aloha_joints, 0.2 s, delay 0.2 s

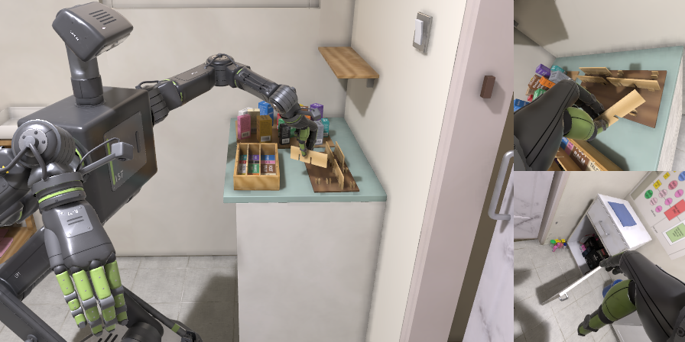R joints 144 96 -103 130 75 -111 61, 318 -442 264, -1 -1 -100, 79 -62 0, 96, tips 15 -12 123, 21 106 124, 4 106 125, -13 107 122, -28 104 102. L joints 113 72 -116 110 59 -92 102, 456 446 117, 0 0 -100, -43 -90 0, 0, tips 14 -39 124, 20 -55 126, 3 -54 127, -10 -40 66, -21 -39 60. Torso joints 326. Base. Camera 663 -855 708, -24 86 -45, 96 27 0
[1.968, 1.252, -2.018, 1.920, 1.025, -1.602, 1.787, 0.00, 0.014, -0.039, 0.124, 0.020, -0.055, 0.126, 0.003, -0.054, 0.127, -0.010, -0.040, 0.066, -0.021, -0.039, 0.060, 2.506, 1.669, -1.798, 2.263, 1.316, -1.936, 1.072, 1.00, 0.015, -0.012, 0.123, 0.021, 0.106, 0.124, 0.004, 0.106, 0.125, -0.013, 0.107, 0.122, -0.028, 0.104, 0.102, 0.326, 0.000, 0.000, 0.000]

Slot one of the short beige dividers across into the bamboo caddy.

[2.047, 1.330, -2.068, 2.158, 1.130, -1.875, 2.152, 0.00, 0.015, -0.047, 0.122, 0.020, -0.051, 0.124, 0.004, -0.051, 0.126, -0.010, -0.040, 0.066, -0.021, -0.039, 0.060, 2.509, 1.664, -1.796, 2.260, 1.320, -1.939, 1.071, 1.00, 0.015, -0.012, 0.123, 0.021, 0.106, 0.124, 0.004, 0.106, 0.125, -0.013, 0.107, 0.122, -0.028, 0.104, 0.102, 0.324, 0.000, 0.000, 0.000]
